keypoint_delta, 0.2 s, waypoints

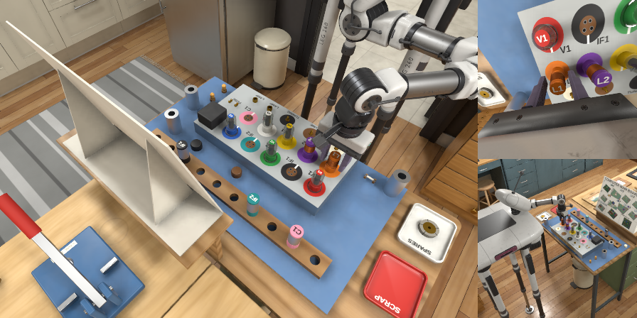R 229 613 448, 0 100 0, -75 0 66, 42. Base. Camera 1572, 0 80 59, 100 0 0

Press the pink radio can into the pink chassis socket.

R500496501500500498500500498 B500500500
